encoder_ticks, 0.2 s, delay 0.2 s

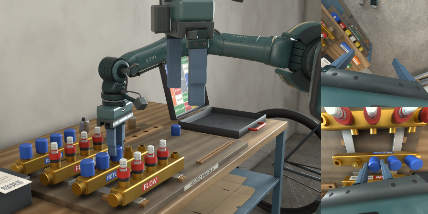R joints 98 40 -108 76 -81 79 -113, 554 -268 105, 0 0 -100, 56 83 0, 33. L joints 134 33 -119 74 -55 98 -146, 504 231 362, 0 0 -100, 0 100 0, 110. Torso joints 422. Base. Camera 660 817 480, -20 -95 -24, -98 20 0
3165,2507,817,2911,1129,2948,767,33,3571,2424,695,2894,1419,3162,392,110,422,0,0,2048

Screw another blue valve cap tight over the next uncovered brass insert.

3190,2502,782,2909,1155,2936,1351,25,3573,2421,696,2888,1421,3167,391,110,419,0,0,2048
